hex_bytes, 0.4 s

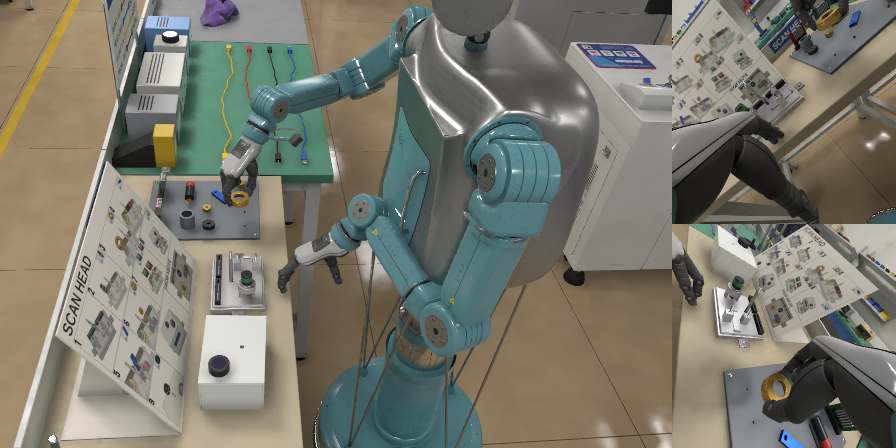R -145 894 1144, 0 100 0, -68 0 -73, 25, tips 15 18 125, 16 72 125, 6 44 64. L 30 960 953, 1 100 0, 98 -1 18, 96, tips 15 12 123, 21 -106 124, 4 -107 126. Base. Camera 1775, 6 64 77, 100 -9 0

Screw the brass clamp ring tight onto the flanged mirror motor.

A989F35F28027FC7C1E4B80080080080080080080080D7F98008008008008008000008008008008008008008038067F2800800800
